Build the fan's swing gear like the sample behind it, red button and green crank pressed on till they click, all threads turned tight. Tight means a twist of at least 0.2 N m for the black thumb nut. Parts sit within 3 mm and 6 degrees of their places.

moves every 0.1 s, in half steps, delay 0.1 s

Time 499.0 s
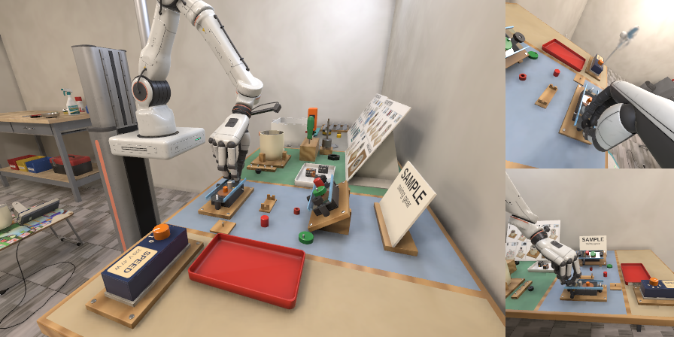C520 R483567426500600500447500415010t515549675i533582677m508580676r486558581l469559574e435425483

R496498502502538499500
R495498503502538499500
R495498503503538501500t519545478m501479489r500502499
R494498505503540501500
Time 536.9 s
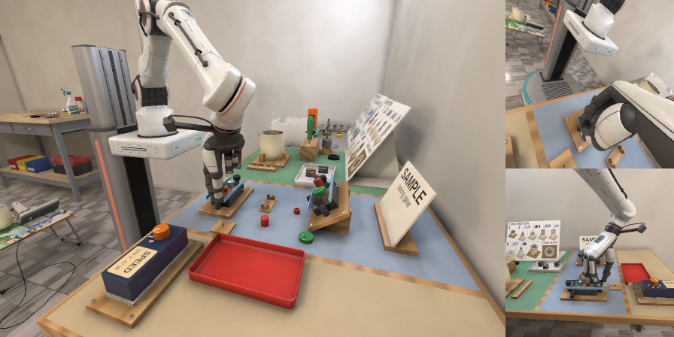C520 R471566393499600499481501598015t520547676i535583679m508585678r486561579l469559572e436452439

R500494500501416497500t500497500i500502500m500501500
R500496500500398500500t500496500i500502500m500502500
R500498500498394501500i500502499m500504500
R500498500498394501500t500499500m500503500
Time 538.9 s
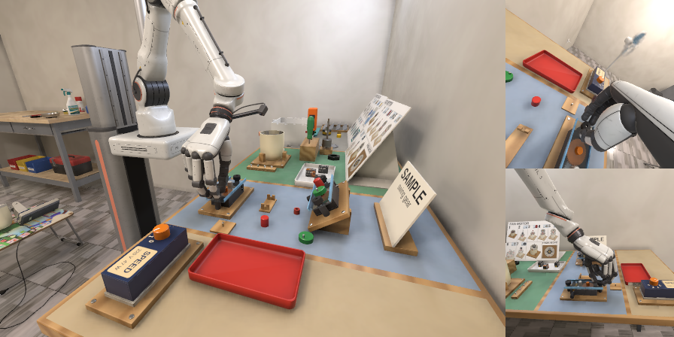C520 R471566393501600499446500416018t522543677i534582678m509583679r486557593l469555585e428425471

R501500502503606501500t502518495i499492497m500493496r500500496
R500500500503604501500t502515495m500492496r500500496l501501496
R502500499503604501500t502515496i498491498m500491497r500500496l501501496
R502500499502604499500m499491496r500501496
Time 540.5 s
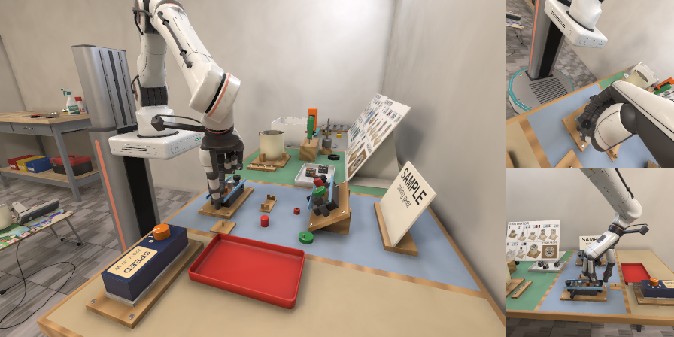C520 R471566393500600499492501600020t521544676i535585679m509587679r486558584l469558576e433451438

R498498501i498507499m500503499r500500505l500500504
R498498501500488500500i499503500r499501505l500500504
R498496501500448500500i499500500l500500502
R499496503500412500500i500499500r500500503l500500502
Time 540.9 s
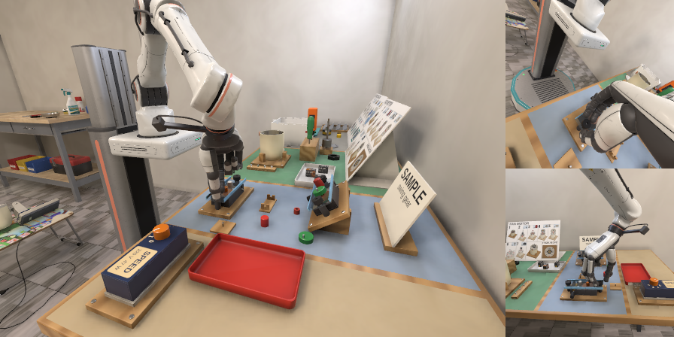C520 R471566393500600499484501599027t521543676i533592677m509591677r486558590l469557581e433451438

R500496504498398501500l501500502
R501498502499394503500i501500501r500499502
R499498503499394503500l501499501
R499498503499394503500t500499500i501501500r500499501l501498502
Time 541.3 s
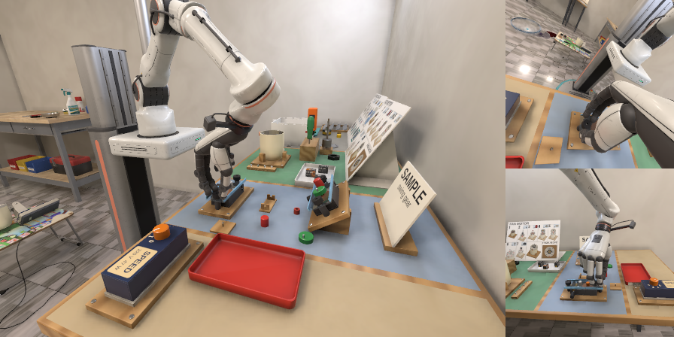C520 R471566393502600500420502560026t521543676i533591678m509591677r486558593l469557583e441450444

R500498504497396504500i500499500l500499501
R502498504497396504500l501499501
R500498504499394503500i500499500
R498498505499396503500t500500501
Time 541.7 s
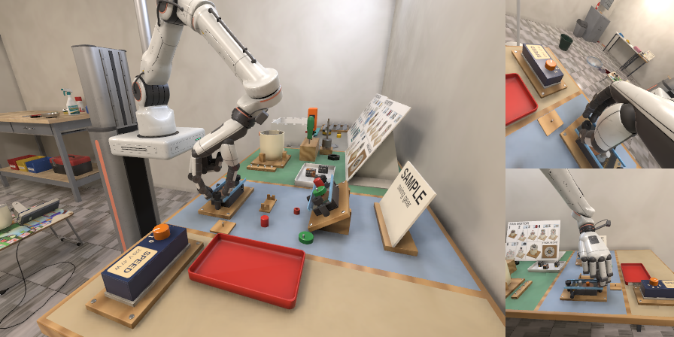C520 R471566393501600500401501486026t522543676i534590678m509591677r486557594l470556584e442440457

R498498505498396501500
R497500504498396501500t499502500i500496500m500497500
R497500504498396501500t500506499m500496500
R497500504497398499500i500495500
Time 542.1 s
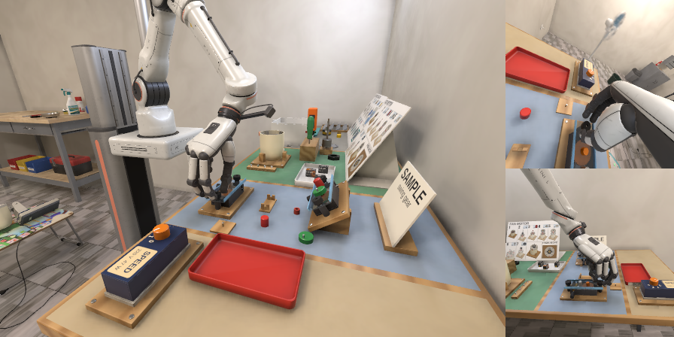C520 R471566393500600500440500420024t521543677i534588678m509589677r486557594l470555584e433429468

R497500504499402498500t500501500i500495500m500496500
R495500504499418498500t499499500i500495500m500496500
R495500504499486498500i500495500m500496500
R497500504499560498500i500495500m500496500
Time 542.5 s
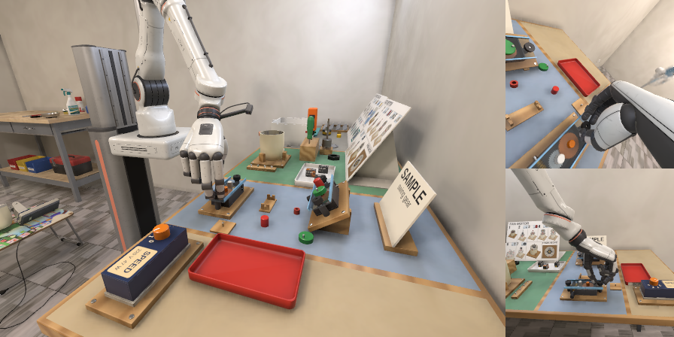C520 R471566393500600500499500400018t523543677i534582678m509584678r486557594l470555584e421422473

R503500501499596498500i499500500m500496501
R501502502500604500500t500506499i499498499m500499499
R500502504501606502500t501512497i499496498m500497498r500500496l500501497
R502502504503604501500t502517495i499492497m500495496l501500496
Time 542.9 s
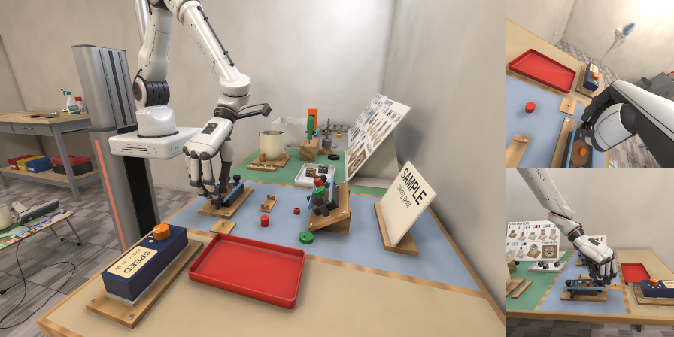C520 R471566393501600499435500424016t521544677i533581678m509583678r486557594l470555584e431427470

R501502502502606499500t502515496m500494497r500500496l501501496
R500500500502606499500i498491497m500492496r500500496l501501496
R500500500502604499500m500492497r500500496
R501502497502604499500r500501496l500501497
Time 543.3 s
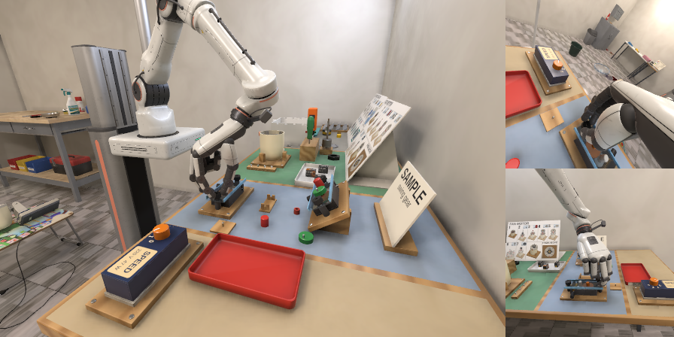C520 R471566393501600498400500492013t521548676i534580678m509583678r486557588l470557579e441438459

R501500497502606499500r500501496l500501497
R501500497501606497500
R499500498501604497500t503512497m499491496r500501496l500501497
R499500498501606497500
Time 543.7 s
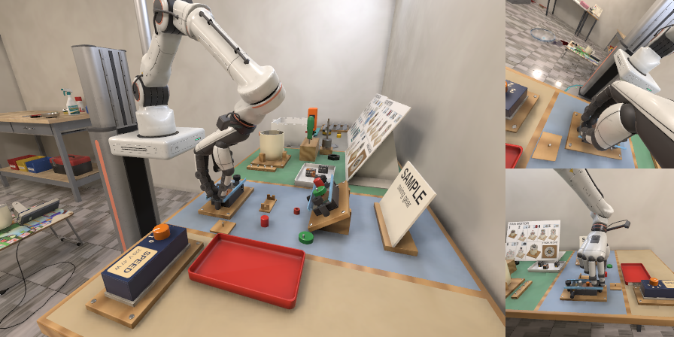C520 R471566393499600498424501565013t521548676i534581678m509584678r486558584l470558575e443450446

R499500498500604496500r499501497l500501497
R499500498500600496500
R499500498500566496500r499502498
R500500496500524496500
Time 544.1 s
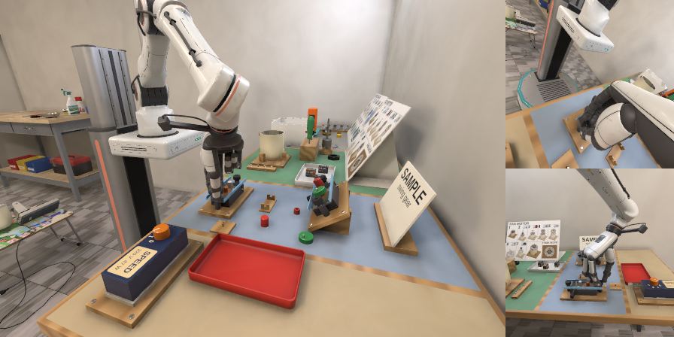C520 R470566393499600499488500599013t522548676i534581678m509583678r486559581l469559572e435452438

R501500497
hold
Rt500509497i498492497m500494497r500501499
R501500497499498498500t500503499i499497499m500498499
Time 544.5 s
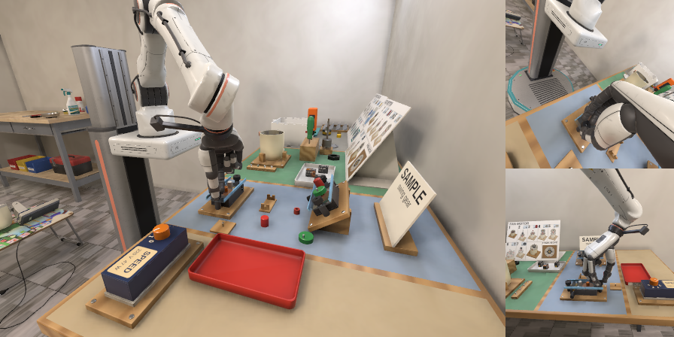C520 R470566393500600500492500600012t523548676i534581678m509583677r486560580l469559572e433451438

R501498497499490498500t500499500i500501500m500501500r500499500
R501496497498460501500i500501500m500501500r500499500
R501496497498424501500t500498500i500501500m500501500
R502498499498404501500t500497500i500501499m500502499
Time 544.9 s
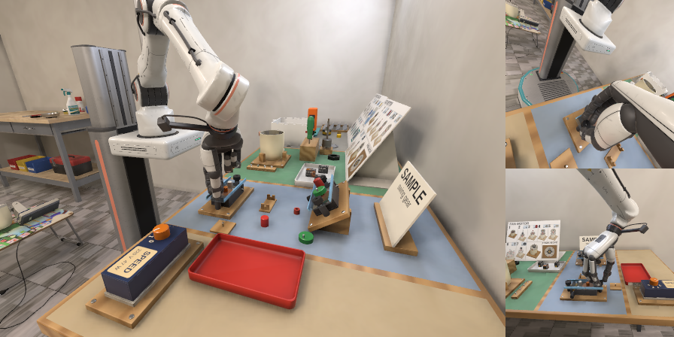C520 R471566393501600499471501596016t523548676i535585679m509585678r486559580l469559572e434451438

R500498500498398501500t500495500i499504499m500504499r500500501l500499501
R498498501499396503500t499497500i499506499m500505500r500499502l500498505
R499498503499394503500i499506500m500505501r500498508l500498504
R499498503497394504500i500503500m500502501l501498508
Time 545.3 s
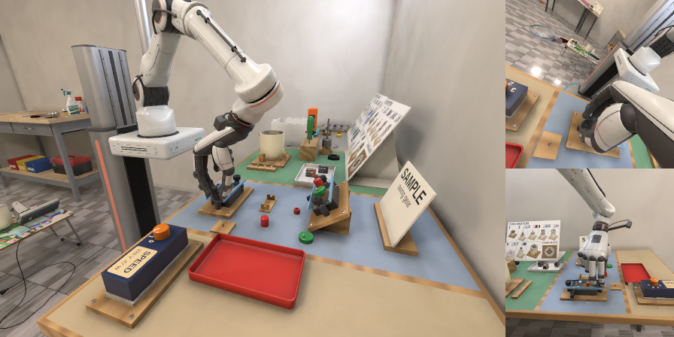C520 R471566393502600500413501549025t522543676i534590678m509590677r486559581l469557575e442449446

R499498503497394504500i500499500l501499505
R500498504499396503500m500499500r500500503
R500498504498396501500t499499501i500499500r500500503l501500502
R497498504498396501500r500500503l501500502
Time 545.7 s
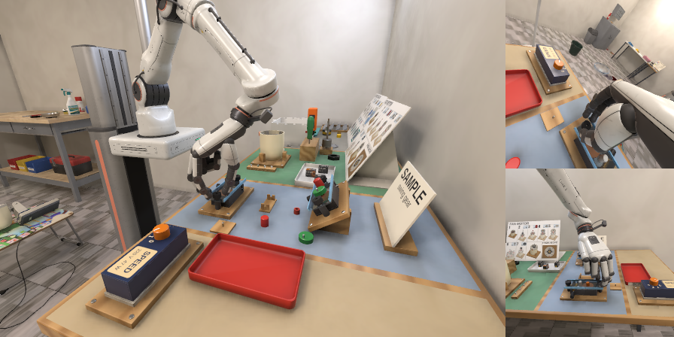C520 R471566393501600500404501473025t522544676i534590678m509591678r486557589l469556581e441438459

R497498504498396501500t499499501i500498500m500498500r500500505l501499504
R499500503498394501500t500505500i500495500m500495500
R497500504497396499500t500506500l500500502
R497500504497400499500t500502500i500495500m500495500
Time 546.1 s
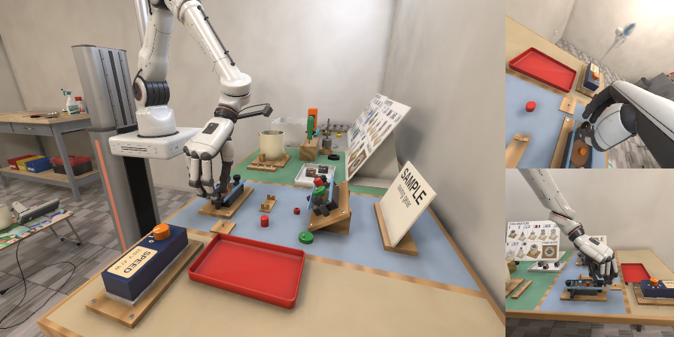C520 R471566393500600500452500412022t522544677i534587678m509588678r486557594l470555585e431427470

R495500504497406499500t499500499i500495500m500495500
R495502504499462498500i500495500m500495500
R495500504499542498500i500495500m500495500
R503498501499590498500t499502500i500499500m500499500
